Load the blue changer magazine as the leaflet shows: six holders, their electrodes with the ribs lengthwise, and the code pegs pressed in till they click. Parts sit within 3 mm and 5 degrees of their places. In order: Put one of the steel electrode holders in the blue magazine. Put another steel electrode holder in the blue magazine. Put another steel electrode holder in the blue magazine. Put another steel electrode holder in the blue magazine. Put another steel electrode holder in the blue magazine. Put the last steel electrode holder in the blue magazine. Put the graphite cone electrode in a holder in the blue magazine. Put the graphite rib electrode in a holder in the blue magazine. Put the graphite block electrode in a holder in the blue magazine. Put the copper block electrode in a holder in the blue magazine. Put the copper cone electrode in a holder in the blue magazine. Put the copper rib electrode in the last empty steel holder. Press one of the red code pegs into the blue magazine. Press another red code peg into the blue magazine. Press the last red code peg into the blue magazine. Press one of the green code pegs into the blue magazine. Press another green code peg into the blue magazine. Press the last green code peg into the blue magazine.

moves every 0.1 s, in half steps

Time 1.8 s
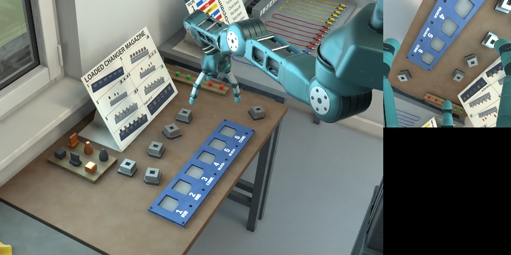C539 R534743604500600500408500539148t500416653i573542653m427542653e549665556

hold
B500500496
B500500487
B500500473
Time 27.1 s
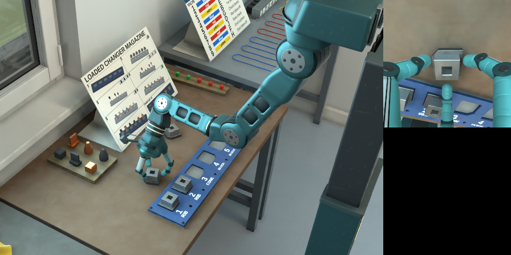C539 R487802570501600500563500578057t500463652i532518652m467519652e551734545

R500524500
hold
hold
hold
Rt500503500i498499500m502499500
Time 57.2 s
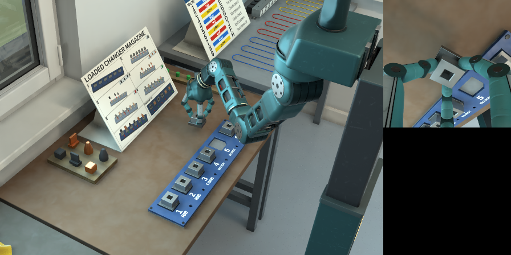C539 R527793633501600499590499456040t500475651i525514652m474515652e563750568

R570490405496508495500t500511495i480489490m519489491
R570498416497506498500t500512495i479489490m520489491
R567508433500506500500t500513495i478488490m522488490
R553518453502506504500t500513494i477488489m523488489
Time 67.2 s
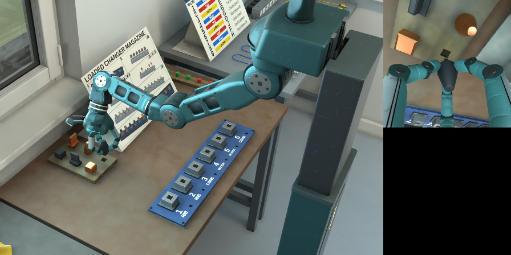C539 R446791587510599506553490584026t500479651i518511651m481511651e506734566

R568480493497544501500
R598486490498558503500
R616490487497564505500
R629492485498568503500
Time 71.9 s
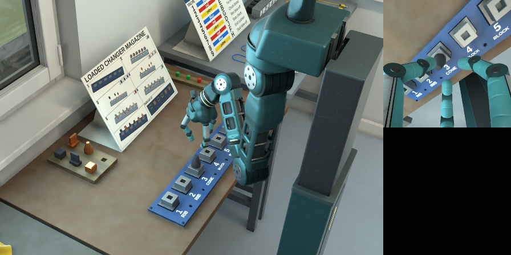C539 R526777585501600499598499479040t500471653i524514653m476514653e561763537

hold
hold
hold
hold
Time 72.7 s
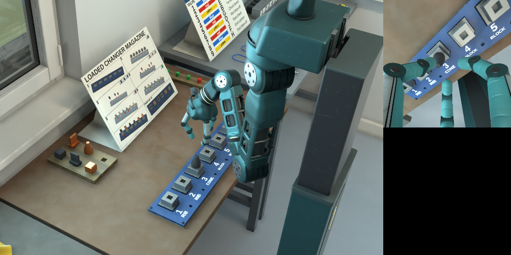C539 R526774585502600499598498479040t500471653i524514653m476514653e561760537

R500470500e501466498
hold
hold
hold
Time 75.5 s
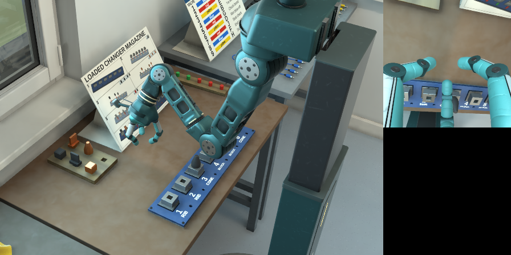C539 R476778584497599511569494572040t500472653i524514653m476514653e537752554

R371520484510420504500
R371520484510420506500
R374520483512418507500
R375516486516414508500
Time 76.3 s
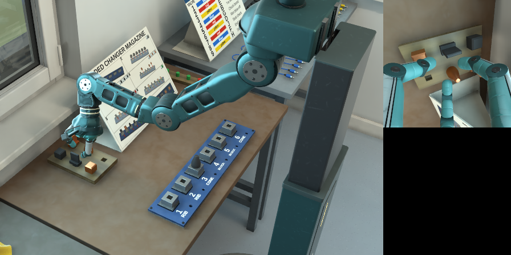C539 R428784577472594518464472589040t500472653i524514653m476514653e501731559

R469522490511462505500
R488518497
R496506500502494501500
R499500502
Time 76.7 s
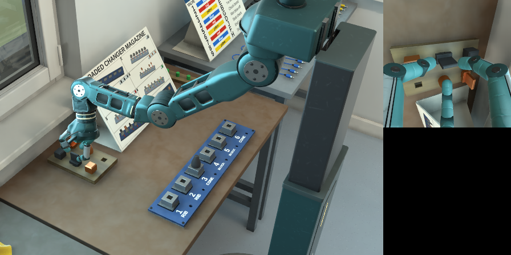C539 R425787576469593518454469583040t500472653i524514653m476514653e497728558

hold
R499504502t500503500i497498500m503498500
R491516506t500503499i497498499m504498499
R485532512498502499500t500509496i489494495m512493495
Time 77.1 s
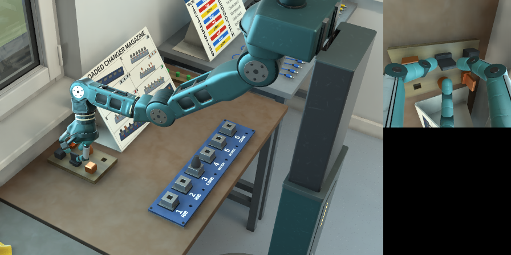C539 R424790577469593518454469583033t500474652i521512652m479512652e496727559

R484540511t500501500i499499500m501499500
R489540507t500506498i493496497m507496497
R495526504t500498502i503502502m497502502
Rt500502499i497498499m503498499
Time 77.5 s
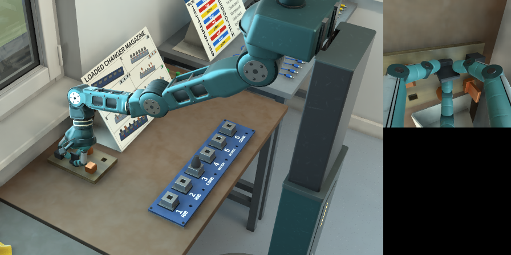C539 R422796579469594517455469584024t500478651i517510651m483510651e492720561

R500500500t500506497i491495496m509495496
Rt500499501i503502502m497502502
hold
Rm492505504
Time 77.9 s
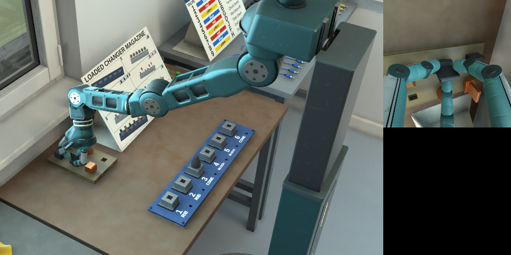C539 R422796579469593517455469584026t500478652i518511652m482511652e492720561

Rm497502501
hold
Rt500501500i499499500m502499500
Rt500506500i494496500m507496500
Rt500512500i489494500m511494500
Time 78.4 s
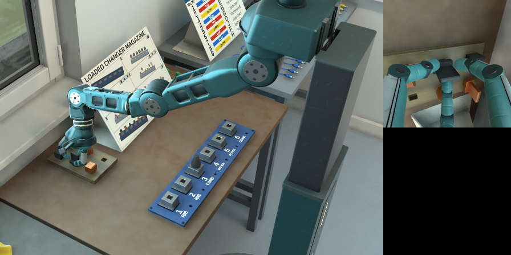C539 R422796579469594517455469584026t500479652i519511653m482510653e492720561

Rt500505500i496498499m503498499
Rt500506498i491495496m509495496
Rt500511494i485491491m516491490
Rt500517491i479488486m523487485
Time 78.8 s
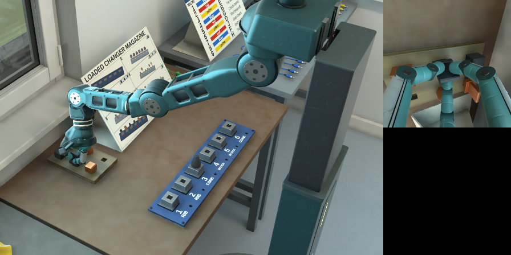C539 R422796579469594517455469584008t500488651i510506651m488507652e492720561

Ri481489488
Rt500511494i484491489m522487486
R500498500
R500496500
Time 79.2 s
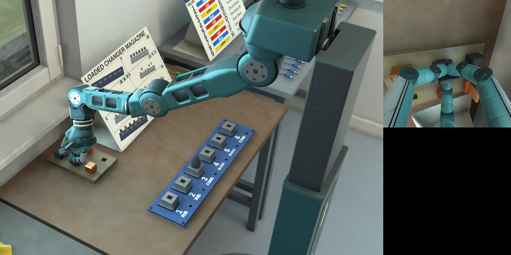C539 R422796579469594517455469584003t500492649i507504649m488507652e492720561

R500480500
R501460498
R503448499500504500500
R504448500500510500500
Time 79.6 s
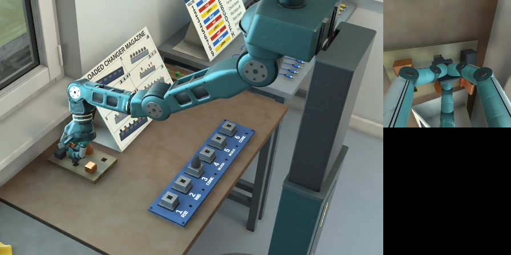C539 R422789579469593518455469584003t500492649i507504649m488507652e494723560

R516452501500526500500
R530452497501544498500
R552458488498558499500
R571464476496566500500
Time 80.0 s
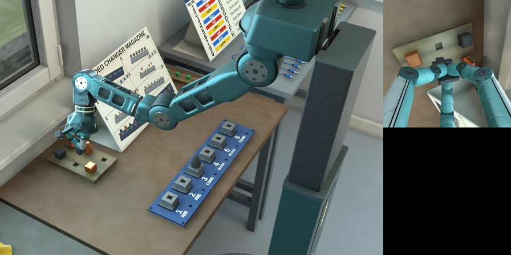C539 R428779578476594525480470593003t500492649i507504649m488507652e500731558

R590476461493568500500
R599486450492564502500
R605498445490556501500
R604506442490552496500
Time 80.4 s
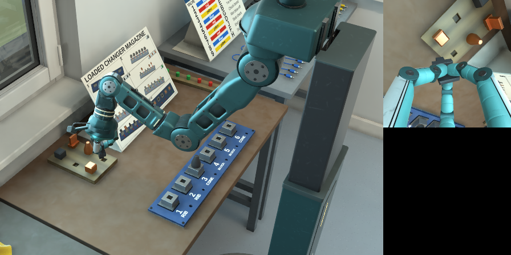C539 R448776569487595528523475594003t500492649i507504649m488507652e517745550

R603510439493548496500
R603512439496546495500
R602512441496546495500
R602510441498546496500
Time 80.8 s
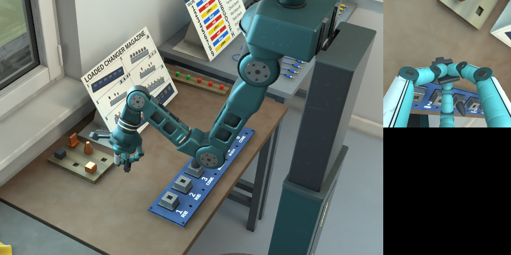C539 R470778557499596527553478582003t500492649i507504649m488507652e535753542

R604508442501546498500
R604508442502546497500
R596510447503544495500
R585514454503542495500
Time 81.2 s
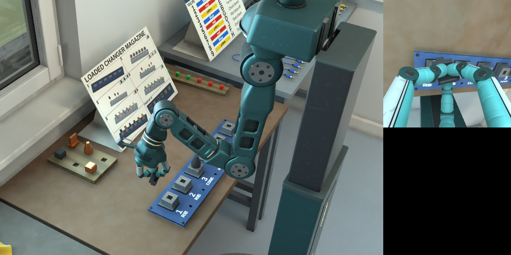C539 R491780545509596527576476561003t500492649i507504649m488507652e555756537

R562522468505532496500
R538528481504520498500
R517522492501510498500
R506510499
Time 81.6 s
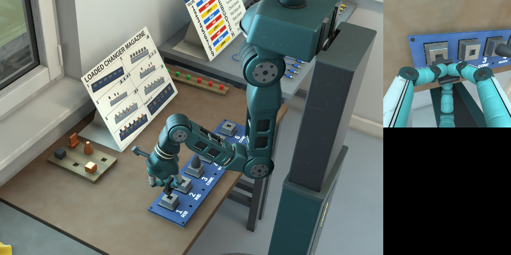C539 R501784540515595527584473547003t500492649i507504649m488507652e565756537

hold
hold
R499510502497498493500
R497520505496498488500
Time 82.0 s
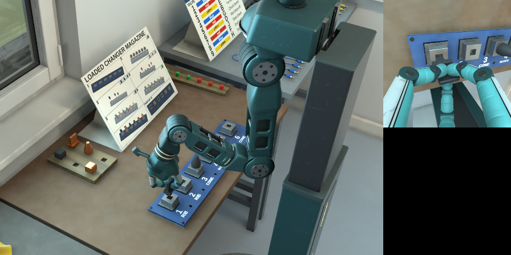C539 R501785540516595527584473547003t500492649i507504649m488507652e565756537

R497524505497500489500
R498520503
R500512500
hold
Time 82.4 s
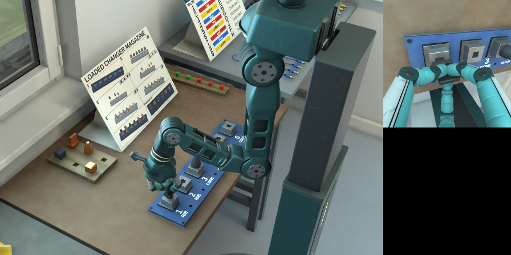C539 R501789541522594525582469547003t500492649i506504649m488507652e563756537

hold
hold
R500512500
R500522500
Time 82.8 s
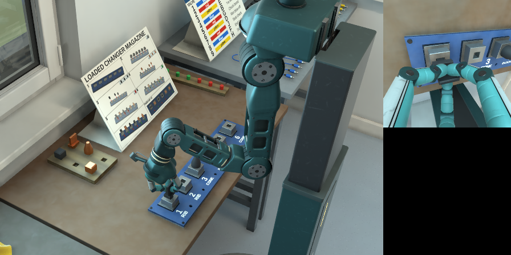C539 R501790541521594525582469547003t500492649i506504649m488507652e564756537

R501518498
hold
hold
R500502500
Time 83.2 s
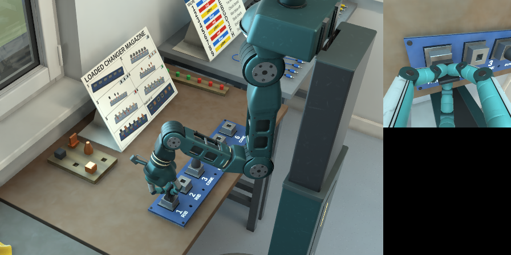C539 R501792541521594525582469547003t500493649i506504649m488507652e565756537

Rt500509495m522487486
Rt500502498i493496495m514492491
R501504498t500488502i508505501m499501498
R500502500t500481503i518511503m488507500
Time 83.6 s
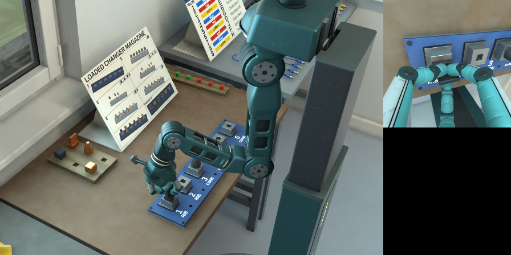C539 R501792541521594525582469547006t500490649i507504649m487507652e565756537

R500498500t500478504i521512504m486508501
R500480500t500486502m487508502
R498464499i506504501m494503501
R488452504499500502500t500499500
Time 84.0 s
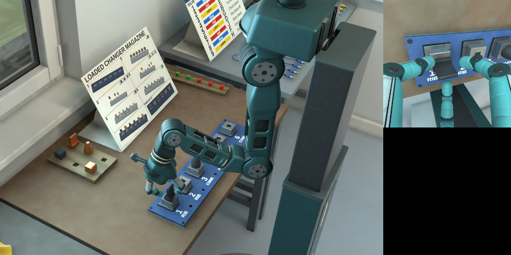C539 R501789541521594525582469547045t500469653i527515653m474515653e563756537

R475450510495500504500
R447456526492500509500
R422464539489500514500
R403478551489500517500i499500500
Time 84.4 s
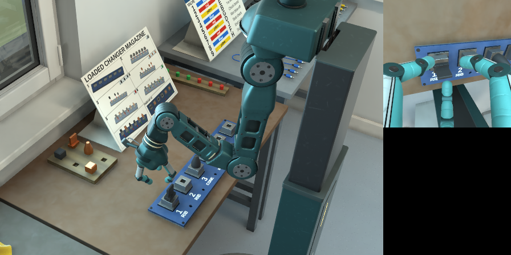C539 R491780545515597520584477549045t500469653i527516653m473515653e552756537

R397492556489500517500
R394506557491500515500
R394512554493498515500
R392514553495498516500
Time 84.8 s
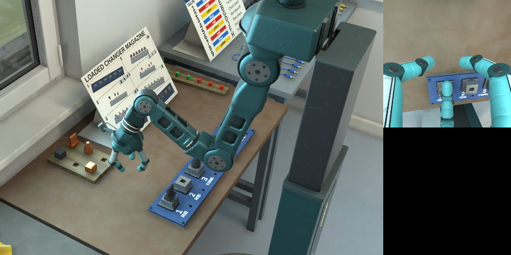C539 R469780556505599513586489550045t500469653i526515653m473515653e536753542

R392514553497498517500
R394514554498498518500
R394514554501498517500
R395514555501500517500
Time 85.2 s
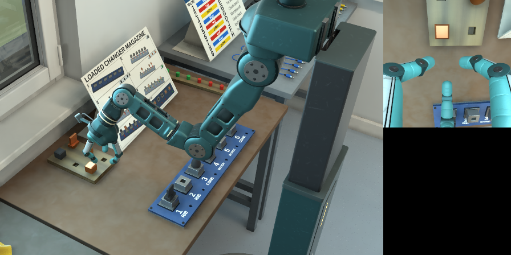C539 R446783568494599511586499551045t500469653i526515653m473515653e523748549

R394516554501500517500
R394516554504500521500
R395516553504498524500
R405516547508498526500
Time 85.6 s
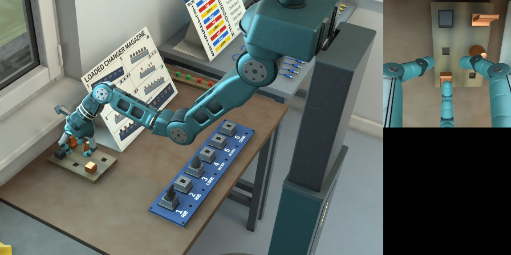C539 R424786579481598512585510552045t500469653i526515653m473515653e510739556

R418518541509500524500
R444526529507500519500
R472530515505500510500
R490522505504500505500
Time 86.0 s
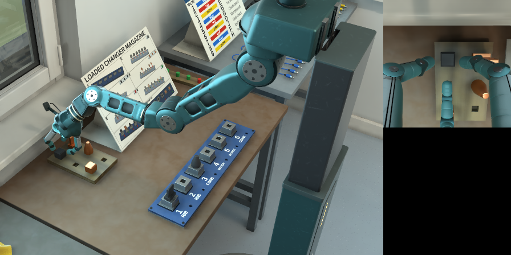C539 R411791586470594516583517552045t500469653i526515653m473515653e504733560

R497508501502500504500
hold
hold
R493514503
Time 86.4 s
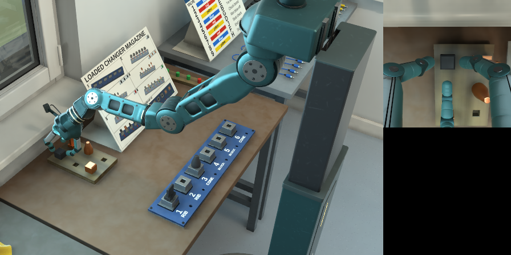C539 R411792586469593517583518552045t500469653i526515653m473515653e504734559

R489530507
R489536507
R492534505
R496522502
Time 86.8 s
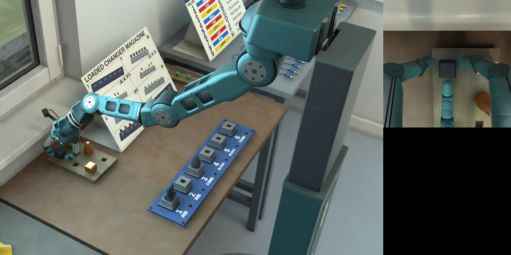C539 R409798587469593517583518552045t500469653i526515653m473515653e500729561

hold
hold
hold
Rt500504500i497498500m503498500
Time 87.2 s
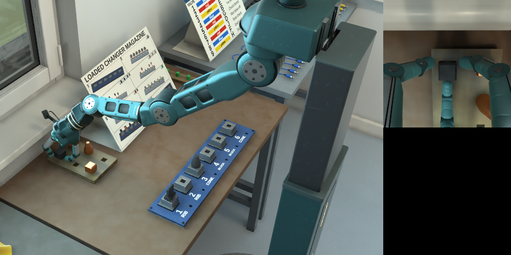C539 R408799587469593517583518552044t500469653i526515653m473515653e499728562

Rt500509500i492496500m508495500
Rt500505499i497498499m503498499
Rt500507498i491495497m509495497
Rt500513495i483490492m516491492
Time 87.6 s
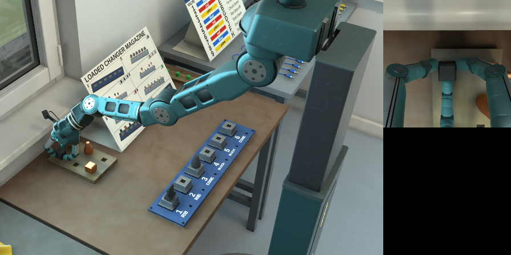C539 R408799587469593517583518552030t500476652i521512652m481511651e499728562

Rt500519491i476486487m523487487
Rt500516492i480488489m518490490
R500498500t500513494i484491492m513493493
R500492500m512493494
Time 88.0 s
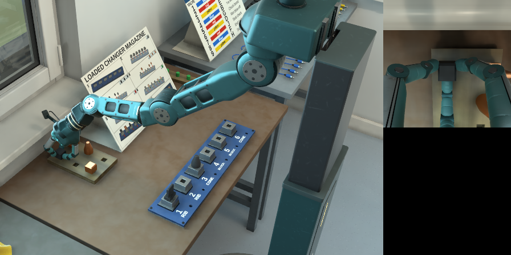C539 R408799587469593517583518552027t500478652i520511652m483510651e499728562

R500474500
R500458500i484490492
R500464500
R500482500
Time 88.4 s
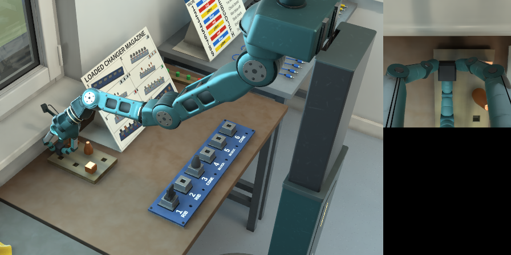C539 R408793587469593517583518552027t500478652i520511652m483510651e501731561

hold
R500498500
hold
Ri484490492
Ri485489492
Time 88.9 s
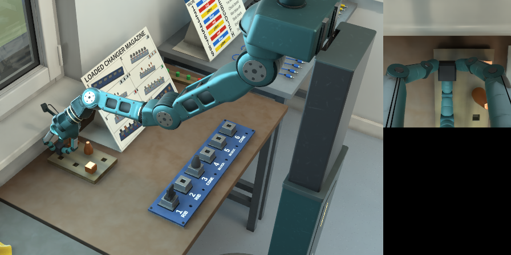C539 R409792587469593517583518552027t500478652i520511652m483510651e501731561

R500492500i485489492e500492500
R500478500i485489492e500478500
R500462500i485489492m513492494e500462500
R500452500t500512495i485489492e500456500
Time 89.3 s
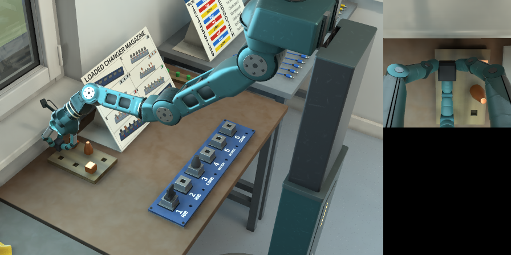C539 R408787587469593517583518552027t500478652i520511652m483510651e501727561

R500446500i485489492m513492493e501458498
R500450500i485489492e501460498
R500456500i485489492e501460498
R500458500i485489492e500458500
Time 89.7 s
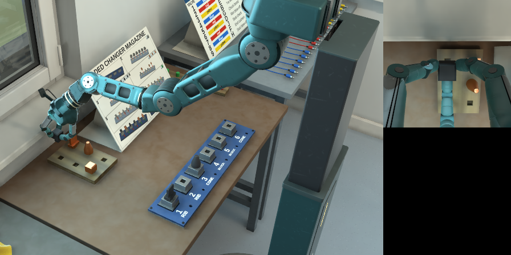C539 R408777587469593517583518552027t500477652i520511652m483510651e501718561

R500456500i485488492e500458500
R500458500i485488492e500458500
R500460500i485488492e500460500
R500462500i485488492e500460500
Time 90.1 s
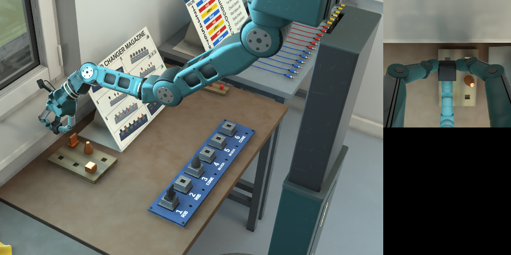C539 R408768587469593517583518552027t500477652i520511652m483510651e501710561

R500460500i486488492e500460500
R500466500i486488492e500458500
R500478500i486488492e499462502
Ri486488492
